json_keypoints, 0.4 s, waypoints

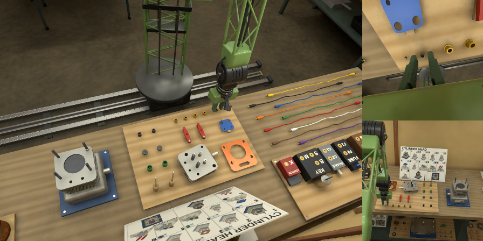R 758 218 28, 0 0 -100, 31 -95 0, 24. Base. Camera 1339 -40 864, -53 9 -85, 4 100 9
{"arm": {"points": [757.9, 217.9, 148.5, 750.8, 238.9, 28.4, 764.4, 196.5, 28.5]}, "base": [0.0, 0.0, 0.000]}

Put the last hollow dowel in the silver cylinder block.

{"arm": {"points": [757.7, 218.3, 130.8, 750.6, 239.2, 10.7, 764.1, 196.8, 10.8]}, "base": [0.1, -0.1, 0.000]}
